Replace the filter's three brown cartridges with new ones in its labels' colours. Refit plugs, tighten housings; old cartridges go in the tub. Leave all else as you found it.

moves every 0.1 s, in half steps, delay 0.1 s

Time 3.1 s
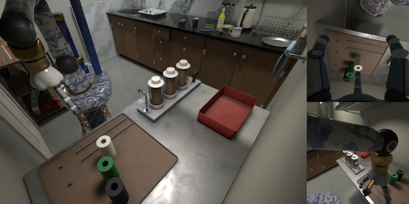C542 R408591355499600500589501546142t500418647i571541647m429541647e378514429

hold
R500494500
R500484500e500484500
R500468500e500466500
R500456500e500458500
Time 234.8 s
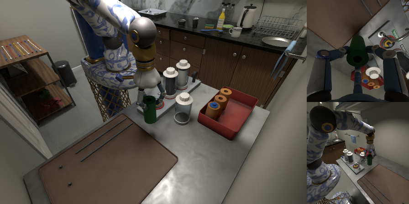C542 R490596362500600500545500589043t500470645i525514646m475515645e429510410

R548494593500486500500e517474532
R538494593503486500500
R523494589503488500500
R505494577502490499500
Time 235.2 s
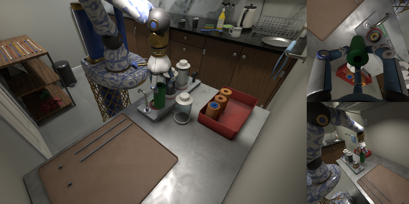C542 R500595382499600499536501593043t500470645i525514646m475515645e433503417

R488502570502490499500
R475514569502490499500
R476526556502492499500
R486534532503494500500
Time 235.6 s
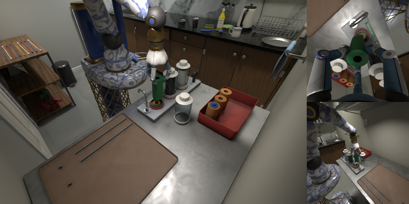C542 R497597398500600499529501596043t500470645i525514646m475515645e431497427

R495528511503496500500
R498514501
R498502501i475487488m523485488
hold
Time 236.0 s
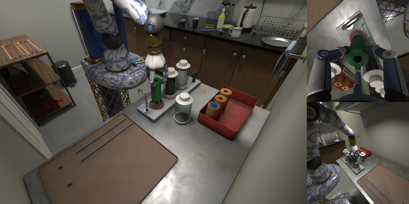C542 R495602401500600500527500596043t500470645i525514646m474515645e431497427

hold
hold
hold
R500512500
R502526499
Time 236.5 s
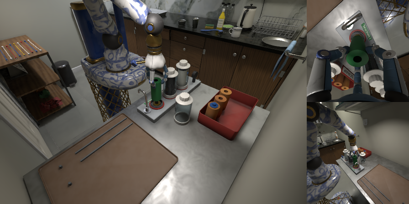C542 R496602401500600501527499596043t500470645i525515646m474514645e431497427

R502530499
R500528500
R500524500
R500520500
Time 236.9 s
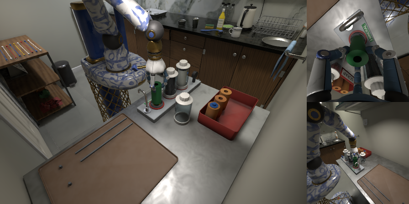C542 R496609401500600501526499596043t500470645i525515646m474514645e433499423

hold
R498502501
hold
hold
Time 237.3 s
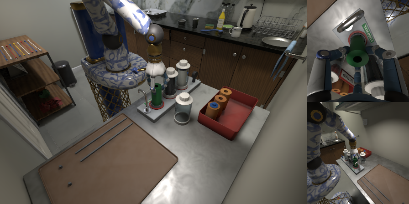C542 R496611401500600500526499596043t500470645i525515645m474514645e433500422

R500504500t500510497i488493495m513493495
R499504498498504501500t500501500i499500500m501500500
Rt500499500i501500500m499500500
R500500500500504500500t500498500i501500500m499500500
R500484500t500498500i501501500m499500500
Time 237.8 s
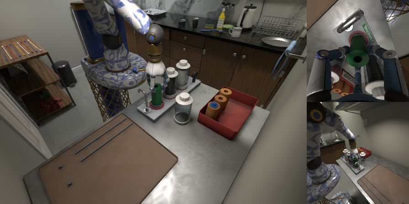C542 R496611401500600500528500596046t500469646i526516646m473516646e434500423

R500466500t500497500i501501500m498501500
R498458501500504500500t500492500i508505500m493504500
R500460500500508500500m493505500e489488520
R501476502t500494501m494504501e493496507
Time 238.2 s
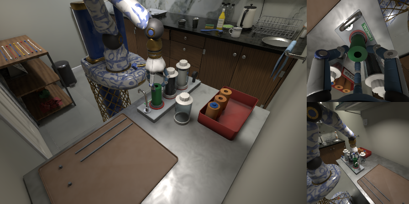C542 R496607401500600500530500595050t500466646i528516646m471516646e432497427

R500492500e498500501
Ri501500501e502500499
hold
R502496499t500503500i498499501m503499500
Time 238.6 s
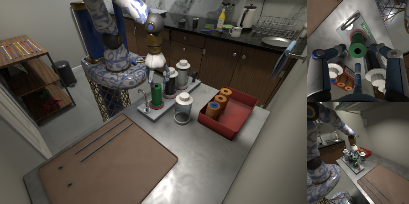C542 R496602401500600500533500595066t500459647i535521646m464521647e431497428

R509480496500504500500t500508500i493496500m508496500
R521462492500506500500t500512500i489494500m511494500
R541460486501508502500t500512500i489494500m511494500
R563468475501512502500t500512500i489494500m511493500
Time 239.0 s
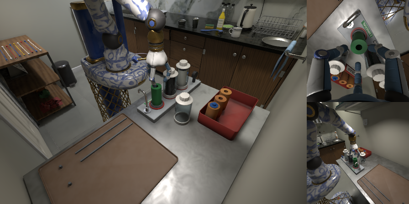C542 R498598400500600500535500594053t500466647i530518647m470518647e432496429

R582478467500514500500t500512500i489493500m511493500
R591486463500516497500t500503499i497498499m503498499
R597492461499516498500t500509497i488493495m512493495
R599498460499516498500t500504500i496498500m504498500
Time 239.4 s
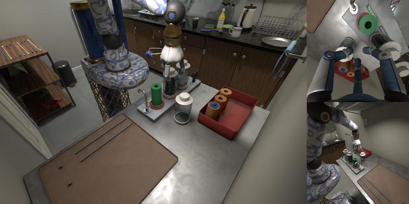C542 R512593394500600500543500590028t500479647i519511647m481511647e443502419

R600502462499516498500t500506498i492496497m507496497
R597506461499516498500t500511495i486492493m513492493
R597512461499516498500t500499500i500500501m500500501
R596518460499514498500t500505498i494496497m506496497
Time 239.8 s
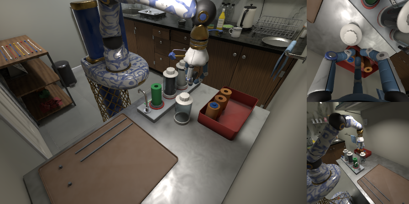C542 R537593385499600501555499583009t500486644i510506643m490506643e461514410

R590530464499514498500t500494504i508505505m493505505e586578487
R576538469496514498500t500501500i498499499m502499499e576574493
R553542478496512498500t500496503i506504504m494504504
R528540488498508497500
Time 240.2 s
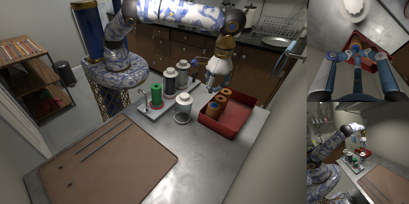C542 R556599377499600501564500577009t500486645i510506645m490506644e481530407

R510524493499504498500t500497502
hold
R500502500
Ri501500500
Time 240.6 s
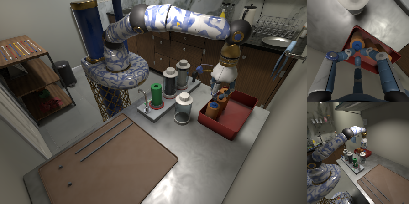C542 R560605376500600500567500574016t500484647i513508647m486508647e485536407

hold
hold
R500514497
R499530496
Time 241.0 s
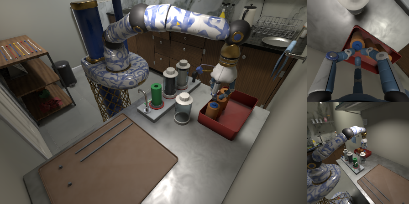C542 R560605376500600500567500574017t500483647i514508647m486508647e485535407

R499534496
R499532498
R498528501
R500522500
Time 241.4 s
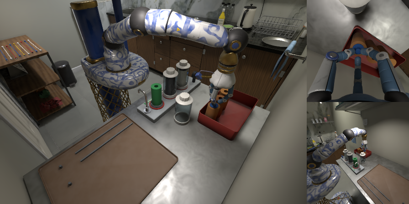C542 R560612375500600500567500574017t500483647i514508647m486508647e485538406

R500512500
R500502500
hold
hold
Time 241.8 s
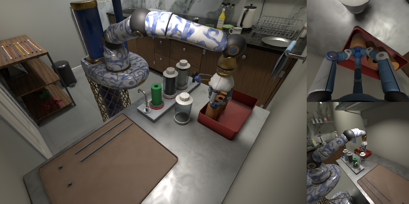C542 R560615375500600500567500574016t500483647i514508647m486508647e485539405

Rt500505500i496498500m504498500
hold
Rt500501500i495498500
Rt500505497i495497497m505497497
Rt500510494i489493493m511493493
Rt500515492i484491489m516491489
R500488500i485491490
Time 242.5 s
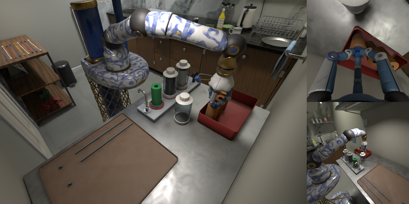C542 R560615375500600500567500574013t500484647i512507647m488507647e485539405

R500466500500498500500m515491491
R494448502500496500500m514492492
R483442507500492500500i485492492
R463442516500488500500
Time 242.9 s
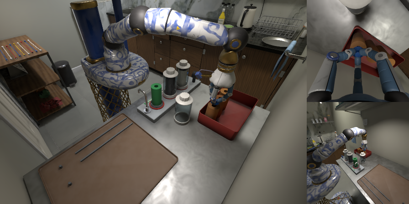C542 R559608375500600500566500575012t500484647i512506646m489506646e485536406

R439448525500486500500
R421456533500484500500e416430502
R409466537500482500500
R403474539501482502500
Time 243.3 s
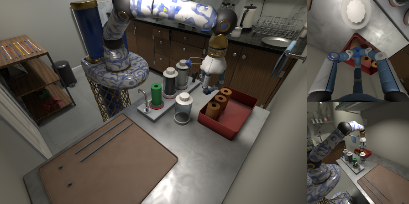C542 R547597380501600499558500582010t500487646i512506646m489506646e471522407

R401478540501482502500
R402482541501482502500
R399486541504482502500t500511495i485493491m515492491
R399492541504482502500e421454548
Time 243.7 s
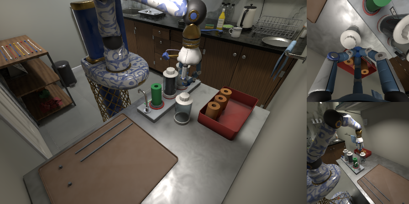C542 R526592389501600499546501589010t500487646i512506646m489506646e451507414

R401500540501482502500e426458554
R407508538501484502500
R421518533501486502500
R443528523501488502500
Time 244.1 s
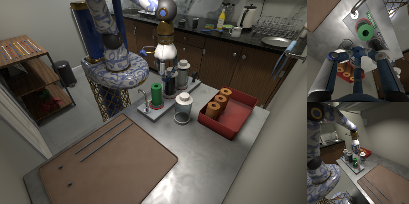C542 R507591396501600499535501594010t500487646i512506646m489506646e435497427

R466534514503490500500
R483528507503494500500
R494514502
hold
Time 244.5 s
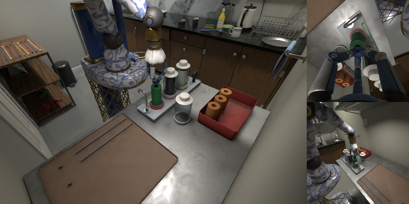C542 R496598401501600500527500596010t500487646i512506646m489506646e430495430

R500500500
Ri484493491m515493491
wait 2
R503508498
R504516495
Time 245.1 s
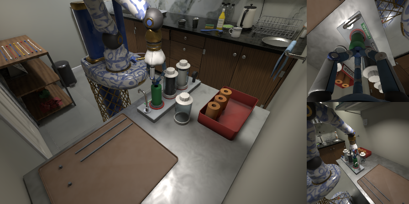C542 R495598401500600500527500596010t500487646i511506646m489506646e430496430

R503518498
R500516500
R500516500
R500514500
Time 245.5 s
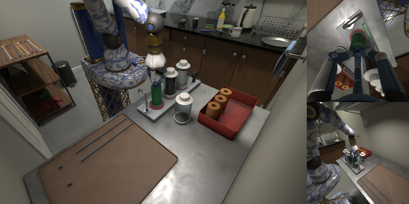C542 R496602401500600500527499596010t500487646i511506646m489506646e431497427

R500508500
hold
Rt500510495i484493490m516493490
hold
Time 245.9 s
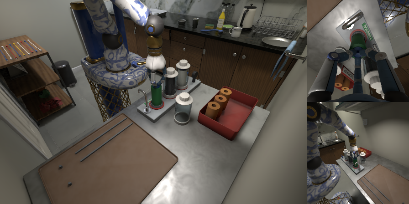C542 R496604401500600500527500596010t500487646i511506646m489507646e432497426

Rt500507496i487495493m513494493
R500504500t500502499i496498498m504498498
R500504500500502500500t500499500i501500500m499500500
R500504500500504500500t500498500
R500500500t500498500i502501500m498501500
R502484499500492500500t500497500i502501500m498501500
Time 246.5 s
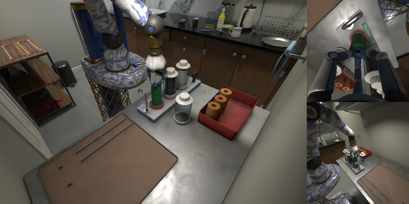C542 R496604401500600500528500596013t500486646i513507646m487507646e432497427

R505462497500482500500t500494500i505503500m495503500
R515450490500476500500t500489501i510506501m490506501
R529450482501472502500t500484501i514508501m486508501
R545460471501470502500t500485501i514508501m486508501
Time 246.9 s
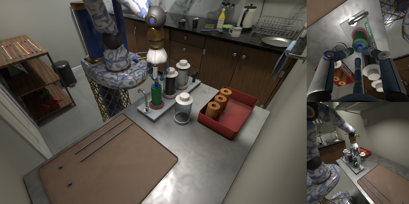C542 R498595399500600500514500599028t500478646i519511646m481511646e431497428

R559470462500468500500
R565482457500466500500t500495500i505503500
R568492458499468498500
R570502456499468498500
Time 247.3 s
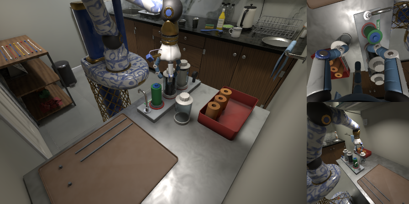C542 R509590392499600500493500600054t500465647i530517647m470517647e436503417

R566512459499468498500
R555528464499468498500
R541538471499472498500
R525538483499478498500
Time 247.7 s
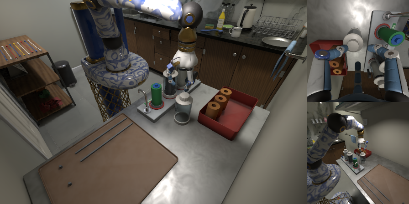C542 R525594382499600501466499594055t500465647i531517647m469518647e447513406

R513534494499486498500e508524480
R503518498499492498500
R500506500
hold
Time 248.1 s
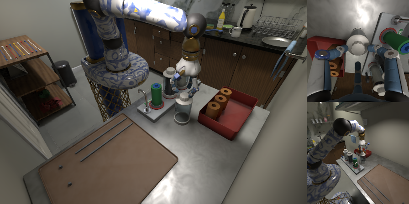C542 R527600380500600501457499590055t500465647i531517647m469518647e450519401

R500500500
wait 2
R499518498
R498536497
R498538497
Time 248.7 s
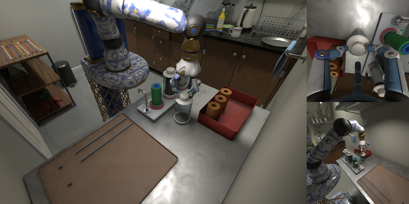C542 R527602380500600500457500590055t500465647i531517647m469518647e451520401

R499528498
R500514500
hold
hold
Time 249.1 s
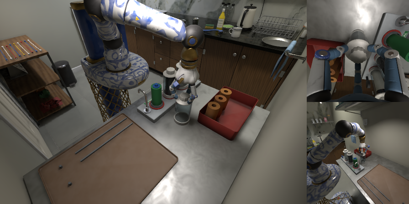C542 R527608380500600500457500590055t500465647i531517647m469518647e451522399

hold
Rt500506500i495497500m506497500
Rt500512500i490494500m510494500
Rt500512500i489494500m511494500
Rt500505499i494497498m506496498
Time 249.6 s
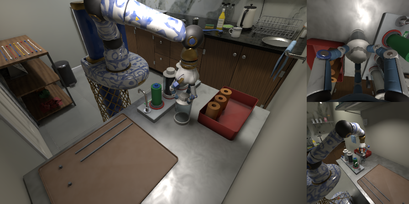C542 R527608380500600500457500590046t500470647i527515647m473516647e451522399

Rt500511494i484491491m517490491
Rt500520489i474485483m528484482
R500488500i475486485m526485484
R500464500500498500500t500519491i476488487
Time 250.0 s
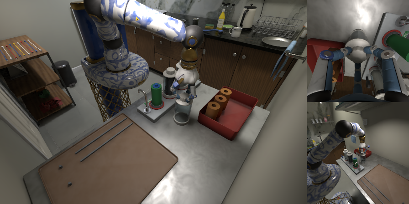C542 R527608380500600500457500590035t500475646i522512645m477513646e451522399

R498436501500490500500m525486486
R497412502500482500500
R492400506500478500500t500522489i472486483m528484482
R485396510500476500500t500524487i469484480m531482479e482474523
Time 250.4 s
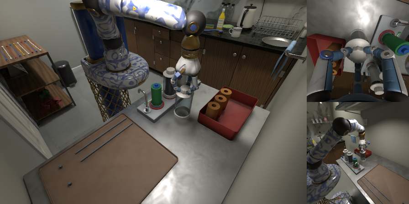C542 R527595380500600500450500587035t500475645i522512645m478513646e449517402

R477400516500476500500t500527485i466482477m534480475
R469412522500478500500
R459424529501480502500
R449434535501480502500
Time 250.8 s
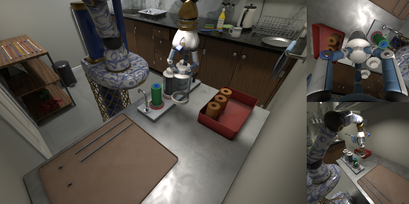C542 R523576382501600500437501578034t500476645i522512645m478513646e444511409

R436446542501478502500
R425456550501476502500e429470542
R422470552501478502500e424480538
R425484550501480502500
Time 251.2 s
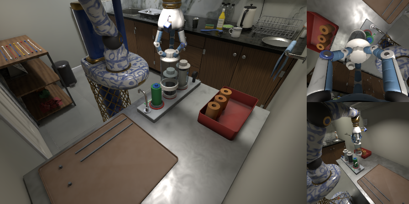C542 R511562391501600500425501567034t500476645i522512645m478513646e431503418

R441502538501482502500
R466518521501488502500
R484522509503492500500e479518480
R495512503e491520472
